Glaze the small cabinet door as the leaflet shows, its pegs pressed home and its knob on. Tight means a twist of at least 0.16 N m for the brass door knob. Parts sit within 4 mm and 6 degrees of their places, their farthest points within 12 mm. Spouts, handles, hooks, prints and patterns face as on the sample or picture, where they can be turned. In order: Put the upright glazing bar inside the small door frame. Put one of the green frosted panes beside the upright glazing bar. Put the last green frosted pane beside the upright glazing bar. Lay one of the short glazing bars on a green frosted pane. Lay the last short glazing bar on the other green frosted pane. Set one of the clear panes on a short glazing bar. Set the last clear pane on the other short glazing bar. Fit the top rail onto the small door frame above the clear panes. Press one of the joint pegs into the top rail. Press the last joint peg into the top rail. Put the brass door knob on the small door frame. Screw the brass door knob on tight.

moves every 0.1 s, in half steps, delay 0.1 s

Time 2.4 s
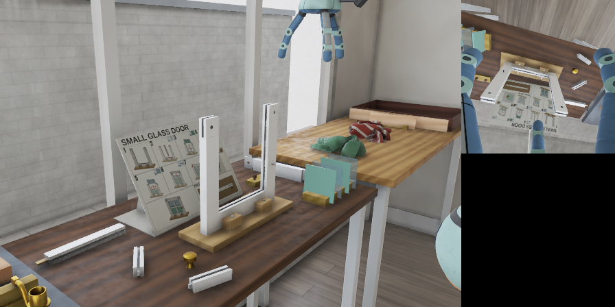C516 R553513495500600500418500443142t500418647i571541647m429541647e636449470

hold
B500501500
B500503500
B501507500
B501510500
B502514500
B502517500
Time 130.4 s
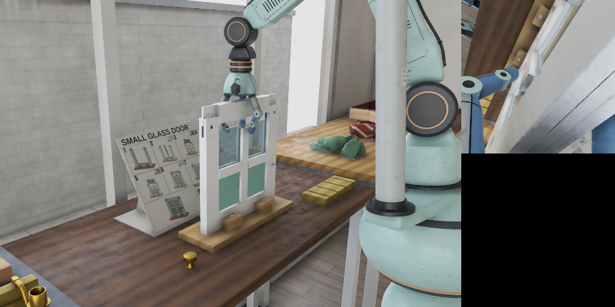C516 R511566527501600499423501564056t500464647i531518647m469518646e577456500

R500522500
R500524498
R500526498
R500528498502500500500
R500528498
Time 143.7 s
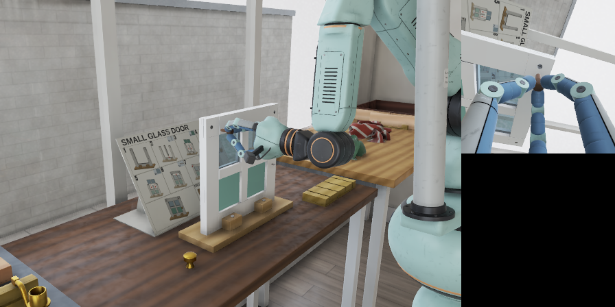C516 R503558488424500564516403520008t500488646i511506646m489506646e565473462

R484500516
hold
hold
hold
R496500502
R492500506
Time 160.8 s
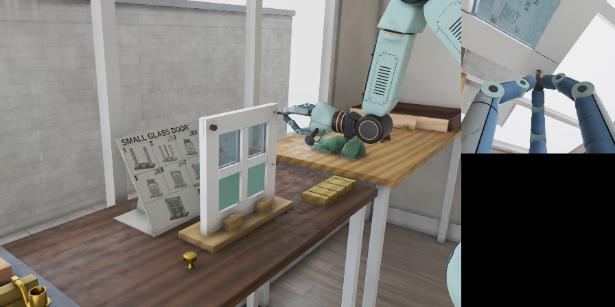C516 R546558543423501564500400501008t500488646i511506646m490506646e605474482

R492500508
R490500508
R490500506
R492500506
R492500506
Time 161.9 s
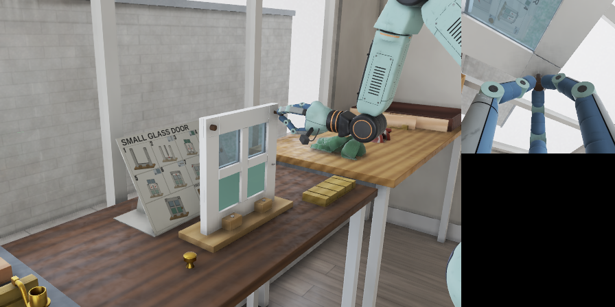C516 R542558546423501564500400500008t500488646i511506646m490506646e604475482

R488500510t500528480i466480470m534481469
R488500510
R486500510m534481469
R486502510i466480469
R486502512
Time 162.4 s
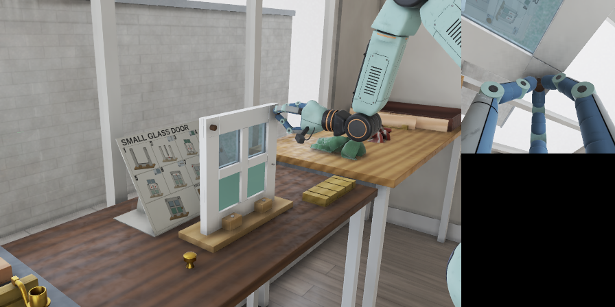C516 R540558548423500564500400500007t500490645i511506646m491506646e603476483

R484500512
R488500510
hold
hold
R492500506t500515492i480489487m519489487
R498500502t500499500i499500500m501500500
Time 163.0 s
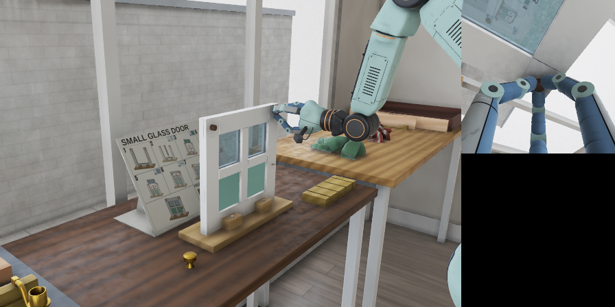C516 R539558549423500564500400500007t500490645i511506645m491506645e603476483

R502500498t500498500i502501500m498501500
R510500490t500496500i503502500m497502500
R528502476t500490500i509505500m491505500
R540502462500500496500t500483500i513508500m484509499
R526508452502494486500t500487501i511506501m487507501
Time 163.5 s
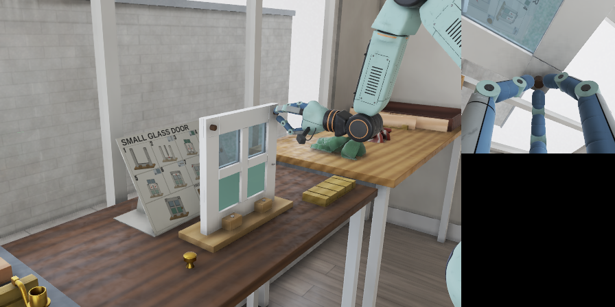C516 R543558545423501564499400501022t500481646i517510646m484510646e605474482

R504518446504488474500m493504501
R486524448506484470500
R476526448504482468500t500499500
R470528450502482466500
R466528450502482466500
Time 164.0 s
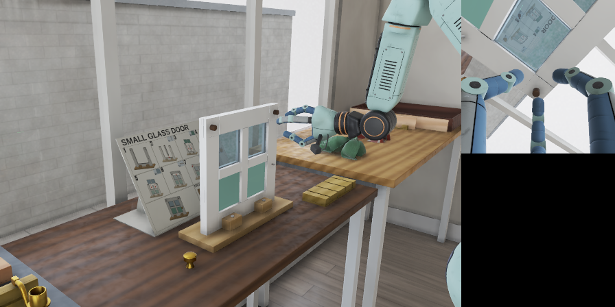C516 R543563532418516555478403496043t500471646i526515647m474515647e606469477

R462528448504480468500
R462530448504480468500
R460532450502482468500
R460532450502482468500
R458532448504480468500
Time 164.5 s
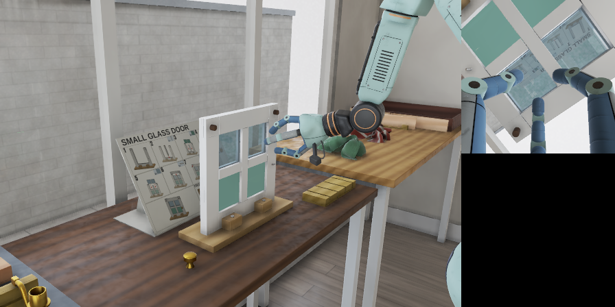C516 R531573516419542541449415486043t500470646i526515647m474515647e603465467

R456532448504480468500
R456532448504480466500
R456532448504482468500
R456532448504482468500
R456534448504480468500
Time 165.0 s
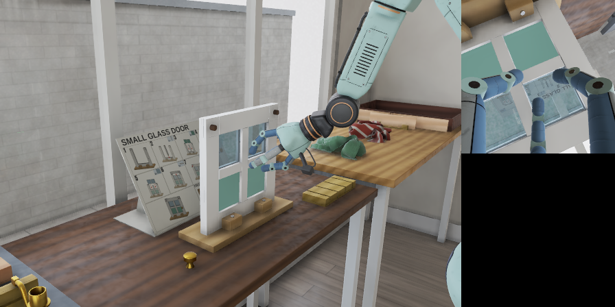C516 R521582503428562530431433473043t500470646i526515647m474515647e598465462

R456532448502480468500
R456534448502480468500
R456534450502480470500
R454534450500480470500
R454532454500480472500
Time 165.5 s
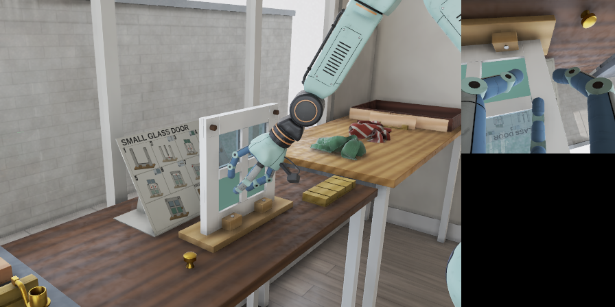C516 R509592489445581520421457457043t500470646i526515647m474515647e588469457

R456530458500482474500
R456530460500482472500
R452532462500480470500
R448534462496478470500
R446534462494478470500
